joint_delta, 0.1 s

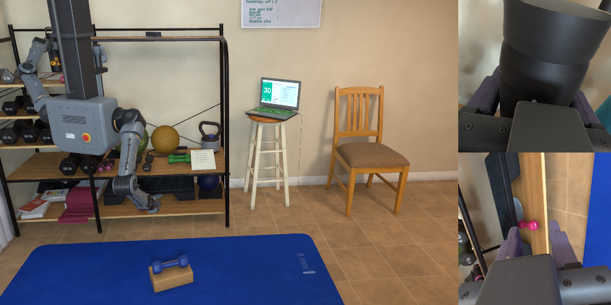R joints -51 12 -6 103 -1 5 83, 229 -230 359, 82 18 -55, -49 -29 -82, 41. L joints -30 130 42 45 -37 2 110, 660 711 1243, 89 43 -15, 44 -90 0, 78. Torso joints 193. Base. Camera -1471 -1188 1462, 89 26 -37, 28 -96 0

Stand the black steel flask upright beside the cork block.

R501499499499500500499500 L532512499498470506494490 B500500500
